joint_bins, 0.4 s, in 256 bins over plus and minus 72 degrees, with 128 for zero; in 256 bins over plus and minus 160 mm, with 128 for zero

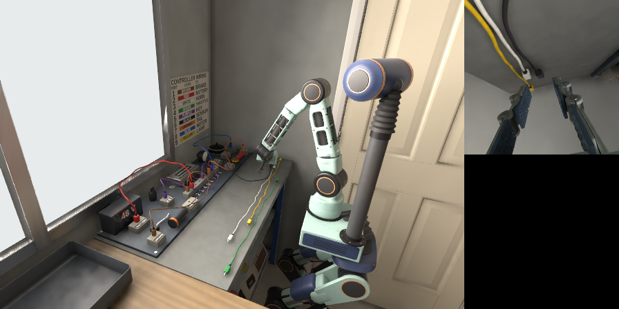R joints 16 14 4 139 -89 53 -33, 354 -298 53, 8 -82 -56, 100 10 1, 40. Torso joints 230. Base. Camera 47 1017 678, 35 -85 -40, -92 -39 3

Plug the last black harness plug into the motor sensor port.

131 130 129 136 111 125 140 35 128 128 128 128
